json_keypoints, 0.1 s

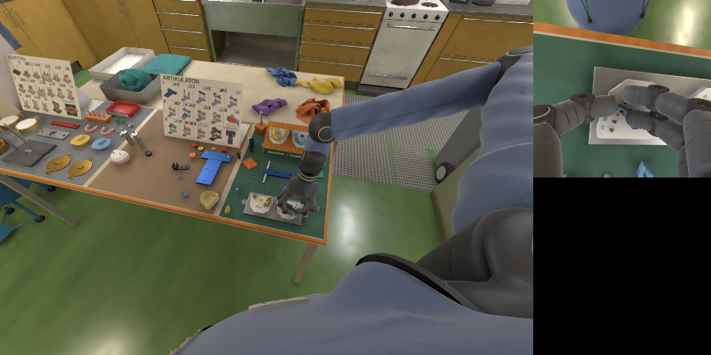R 473 -267 31, -13 23 -96, 51 85 14, 6, tips 0 -17 159, 15 9 159, -15 15 160. Base. Head -20 52. Camera 126 -34 774, 58 -21 -79, -34 -94 0
{"arm": {"points": [488.5, -294.7, 146.7, 466.2, -278.0, 29.3, 479.3, -255.9, 32.8], "thumb": [0.0, -16.5, 158.9], "index": [15.2, 8.9, 158.7], "middle": [-15.2, 15.0, 160.3]}, "base": [0.0, 0.0, 0.000], "head": [-0.349, 0.907]}

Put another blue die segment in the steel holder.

{"arm": {"points": [488.4, -295.4, 145.2, 467.6, -276.1, 28.2, 477.7, -259.1, 30.9], "thumb": [0.0, -13.9, 157.2], "index": [15.2, 9.0, 158.3], "middle": [-15.2, 11.1, 158.3]}, "base": [0.0, -0.1, 0.000]}
